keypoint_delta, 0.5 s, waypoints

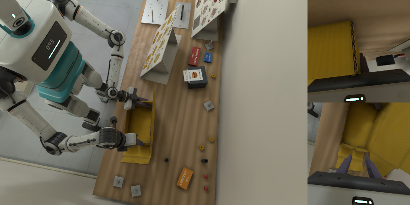R -127 883 91, 26 97 -1, 96 -26 9, 55. L -54 1003 346, 81 58 -6, 8 0 100, 9. Base. Camera 1815, -3 94 34, 100 4 0

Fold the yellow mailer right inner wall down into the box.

R433517400604479472573430504 L498505499503496496504496505 B500500500
